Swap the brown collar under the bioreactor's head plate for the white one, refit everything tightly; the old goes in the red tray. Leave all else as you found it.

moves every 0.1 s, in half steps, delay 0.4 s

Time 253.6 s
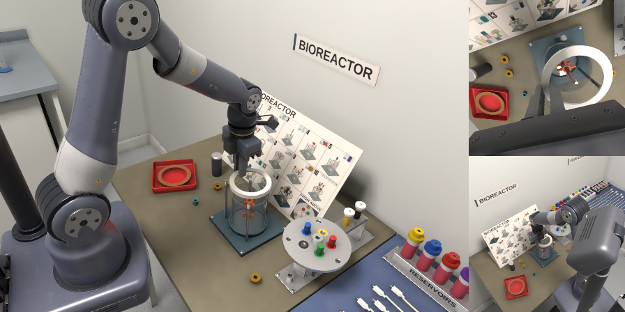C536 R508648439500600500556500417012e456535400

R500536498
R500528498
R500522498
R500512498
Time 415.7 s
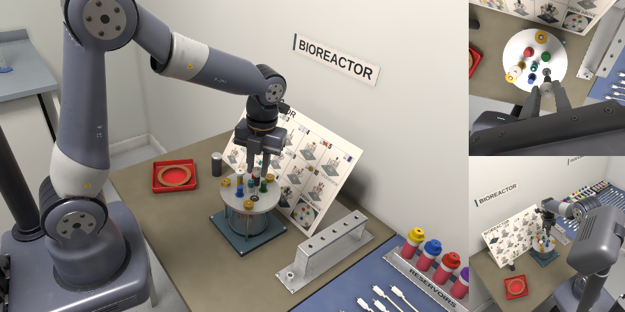C536 R517632420500600500591500459025e452531389

hold
R500502498
hold
hold
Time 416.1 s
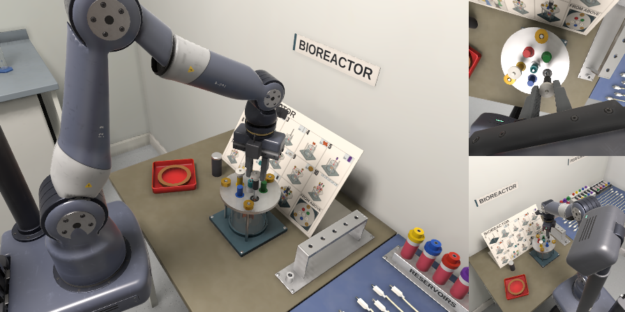C536 R517636421500600500591500459025e453532390

R500520498
R502538498
R502534498
R500522498
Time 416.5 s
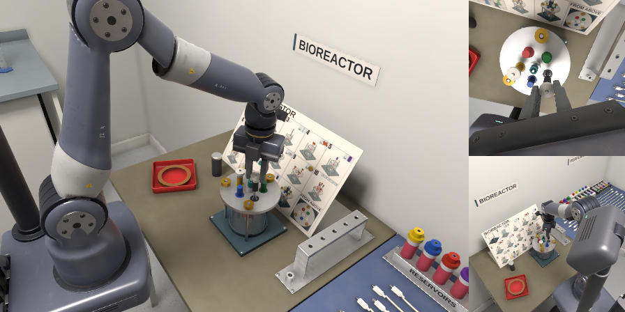C536 R517637420500600500591500459025e454532390

R500514498
R500512498
hold
hold
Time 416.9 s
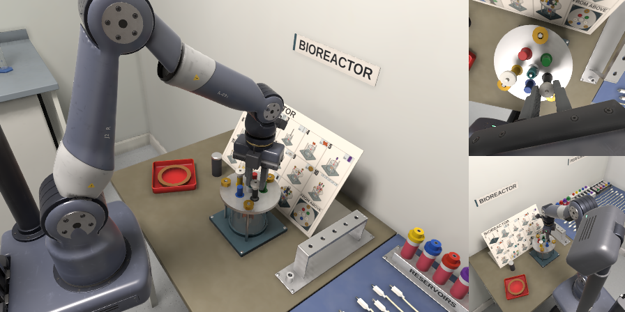C536 R517643420500600500591500459025e457533391

R500502498
R500500498500500500511
hold
hold
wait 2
